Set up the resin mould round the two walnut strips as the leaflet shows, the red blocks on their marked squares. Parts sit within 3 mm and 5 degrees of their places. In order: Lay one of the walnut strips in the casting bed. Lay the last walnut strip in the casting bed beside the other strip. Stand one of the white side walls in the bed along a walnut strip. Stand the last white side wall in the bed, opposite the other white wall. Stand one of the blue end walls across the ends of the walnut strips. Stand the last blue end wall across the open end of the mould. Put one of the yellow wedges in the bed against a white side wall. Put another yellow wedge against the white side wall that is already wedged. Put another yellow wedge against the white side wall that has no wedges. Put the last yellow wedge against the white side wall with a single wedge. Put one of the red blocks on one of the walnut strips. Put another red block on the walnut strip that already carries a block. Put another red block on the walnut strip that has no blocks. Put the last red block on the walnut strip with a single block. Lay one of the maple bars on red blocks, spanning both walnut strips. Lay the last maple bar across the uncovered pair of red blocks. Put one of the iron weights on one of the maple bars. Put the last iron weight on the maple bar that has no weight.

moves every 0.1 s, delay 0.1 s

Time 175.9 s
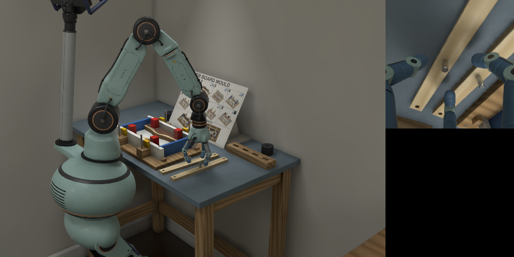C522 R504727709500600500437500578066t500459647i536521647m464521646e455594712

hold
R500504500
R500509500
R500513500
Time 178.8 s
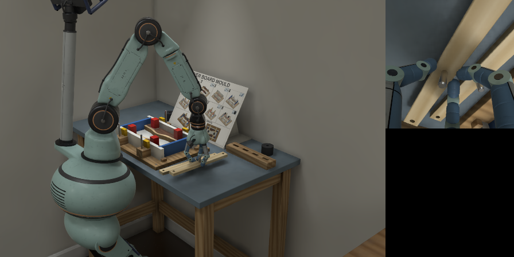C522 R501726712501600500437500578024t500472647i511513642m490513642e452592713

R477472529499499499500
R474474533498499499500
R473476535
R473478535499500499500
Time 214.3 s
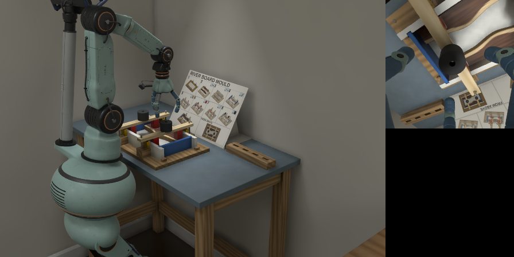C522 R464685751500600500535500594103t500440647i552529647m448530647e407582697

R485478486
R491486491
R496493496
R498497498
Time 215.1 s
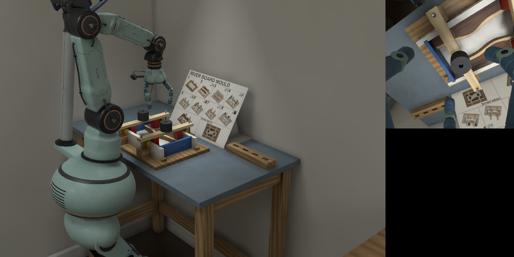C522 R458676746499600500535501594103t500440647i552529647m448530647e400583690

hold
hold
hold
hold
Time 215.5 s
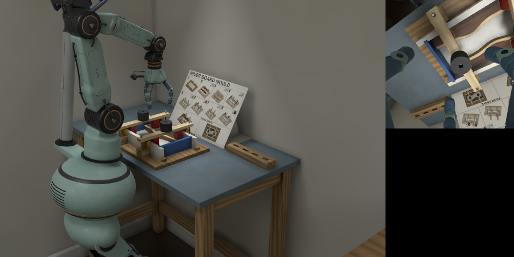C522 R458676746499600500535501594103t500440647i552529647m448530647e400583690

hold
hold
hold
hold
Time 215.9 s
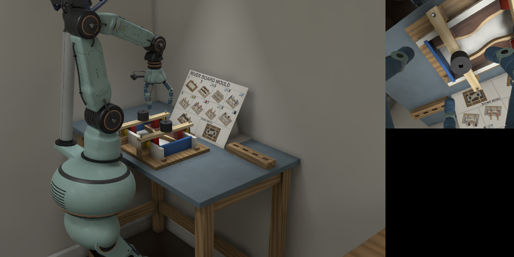C522 R458676746499600500535501594103t500440647i552529647m448530647e400583690

done
